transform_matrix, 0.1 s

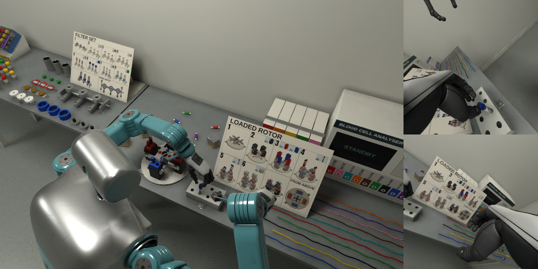R 399 -371 311, 0 0 -100, 100 0 0, 51, tips 15 14 124, 21 79 125, 4 80 125. L 444 -90 138, 0 0 -100, -31 95 0, 21, tips 15 -29 124, 21 -65 125, 4 -65 125. Base. Camera 2 -539 1092, 48 48 -74, 70 -71 0
right matrix: 0.002 1.000 0.001 0.399 1.000 -0.002 -0.002 -0.371 -0.002 0.001 -1.000 0.311; gripper: 0.051; thumb: 0.015 0.014 0.124; index: 0.021 0.079 0.125; middle: 0.004 0.080 0.125
left matrix: -0.950 -0.312 0.003 0.444 -0.312 0.950 -0.001 -0.090 -0.002 -0.001 -1.000 0.138; gripper: 0.021; thumb: 0.015 -0.029 0.124; index: 0.021 -0.065 0.125; middle: 0.004 -0.065 0.125
base: 0.000 0.000 0.000

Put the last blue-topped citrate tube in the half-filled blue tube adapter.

right index: 0.022 0.080 0.125; middle: 0.004 0.081 0.125
left matrix: -0.950 -0.312 -0.006 0.444 -0.312 0.950 -0.006 -0.092 0.007 -0.004 -1.000 0.117
